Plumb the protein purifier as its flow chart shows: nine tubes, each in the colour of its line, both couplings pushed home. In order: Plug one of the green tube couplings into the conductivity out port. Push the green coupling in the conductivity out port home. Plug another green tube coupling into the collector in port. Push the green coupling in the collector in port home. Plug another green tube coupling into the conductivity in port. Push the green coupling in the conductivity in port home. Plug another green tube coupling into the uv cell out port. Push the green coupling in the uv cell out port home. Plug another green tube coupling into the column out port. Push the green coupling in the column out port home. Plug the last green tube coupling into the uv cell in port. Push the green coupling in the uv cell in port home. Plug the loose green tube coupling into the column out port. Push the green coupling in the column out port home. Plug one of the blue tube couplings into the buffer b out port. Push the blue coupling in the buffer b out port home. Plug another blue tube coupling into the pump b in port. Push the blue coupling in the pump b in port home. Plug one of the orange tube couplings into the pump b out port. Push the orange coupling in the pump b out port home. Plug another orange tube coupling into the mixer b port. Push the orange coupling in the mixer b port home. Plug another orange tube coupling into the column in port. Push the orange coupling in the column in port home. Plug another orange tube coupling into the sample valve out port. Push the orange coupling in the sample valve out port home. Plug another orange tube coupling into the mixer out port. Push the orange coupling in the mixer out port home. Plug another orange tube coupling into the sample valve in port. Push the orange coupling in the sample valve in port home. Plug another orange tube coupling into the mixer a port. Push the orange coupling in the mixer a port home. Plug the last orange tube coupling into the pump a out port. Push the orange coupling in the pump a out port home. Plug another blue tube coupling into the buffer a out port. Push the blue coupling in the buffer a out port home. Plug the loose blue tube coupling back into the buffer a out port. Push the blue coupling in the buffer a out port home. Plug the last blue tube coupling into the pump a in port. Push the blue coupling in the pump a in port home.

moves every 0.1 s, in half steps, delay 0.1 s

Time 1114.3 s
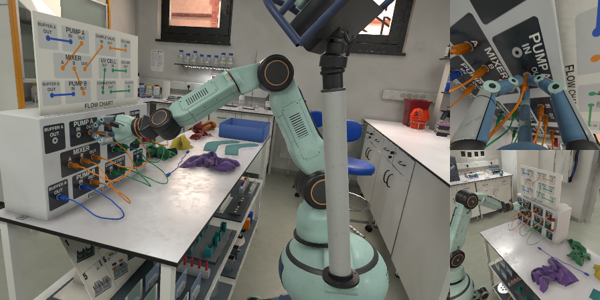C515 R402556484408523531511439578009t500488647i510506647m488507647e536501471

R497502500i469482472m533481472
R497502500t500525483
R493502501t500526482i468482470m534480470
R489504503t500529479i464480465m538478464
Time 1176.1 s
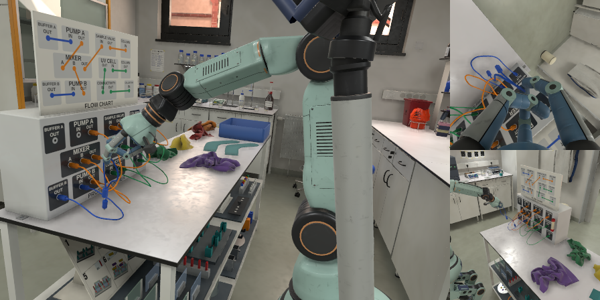C515 R431561431432573491428431489011t500529602i504500643m492504646e550491406

hold
hold
hold
hold
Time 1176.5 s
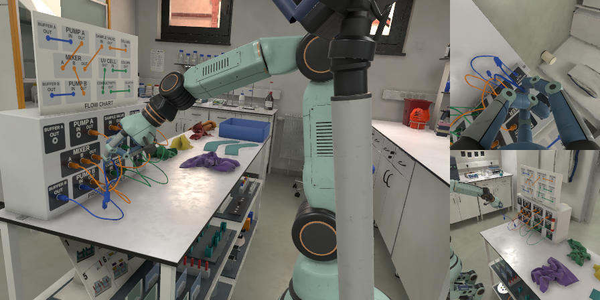C515 R431561431432573491428431489011t500528602i504500643m492504646e550491406

hold
hold
hold
hold
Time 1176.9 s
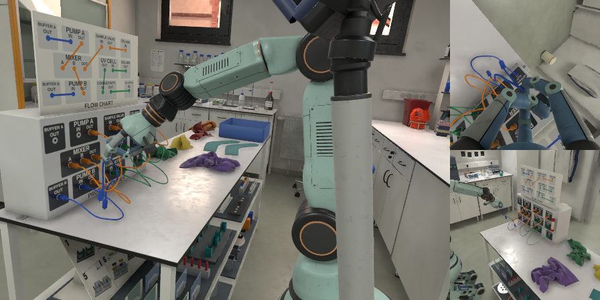C515 R431561431432573491428431489011t500529602i504500643m492504646e550491406

hold
hold
hold
hold
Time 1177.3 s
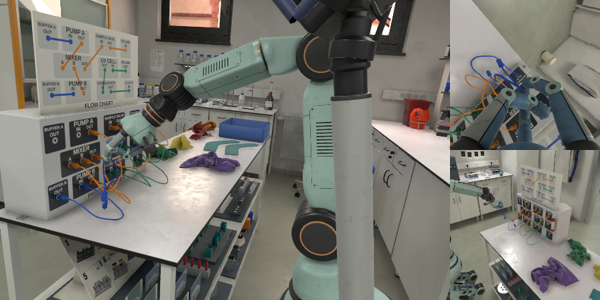C515 R431561431432573491428431489011t500529602i504500643m492504646e550491406

hold
hold
hold
hold
